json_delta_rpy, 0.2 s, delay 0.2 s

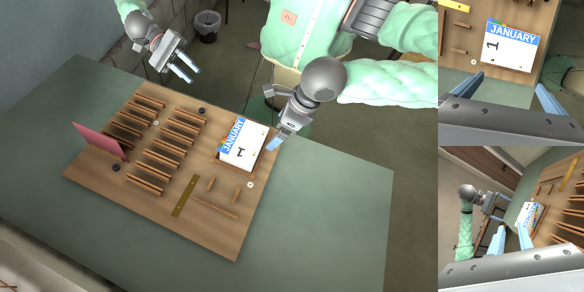R 682 -101 1044, 9 96 -27, 66 -26 -71, 26. L 660 173 979, 5 -23 -97, -98 -19 0, 110. Base. Camera 1087 260 1530, -45 -29 -85, -57 82 2

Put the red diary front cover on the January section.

{"right": {"position": {"x": 35.2, "y": -21.7, "z": -4.5}, "rotation": {"roll": -4.4, "pitch": -5.4, "yaw": 5.5}, "grip": 0.26}}
